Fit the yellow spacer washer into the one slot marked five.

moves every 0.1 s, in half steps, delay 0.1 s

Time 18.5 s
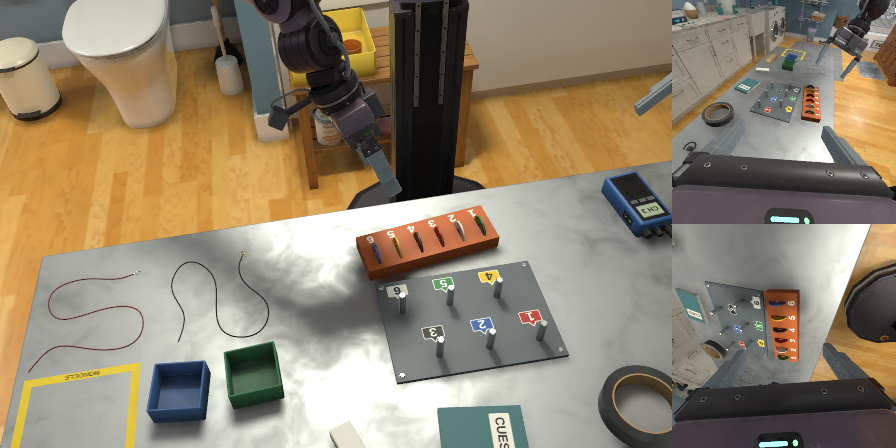C548 R504662419539589478474534591110e423597487 L598644412419547465461500592110e663622512

hold
hold
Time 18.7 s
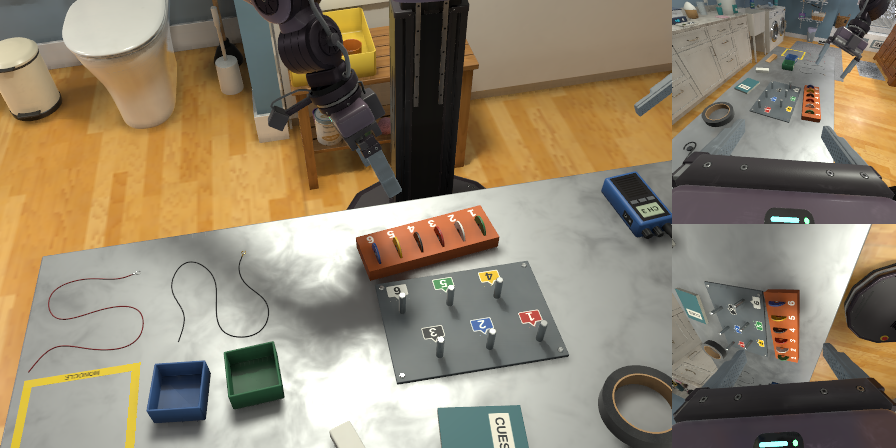C548 R504662419539589478474534591110e423597487 L598644412419547465461500592110e663622512

hold
hold
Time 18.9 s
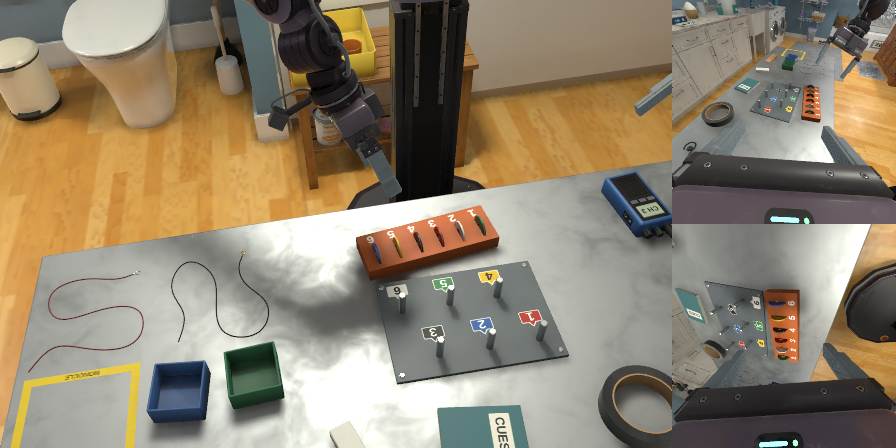C548 R504662419539589478474534591110e423597487 L598644412419547465461500592110e663622512

done
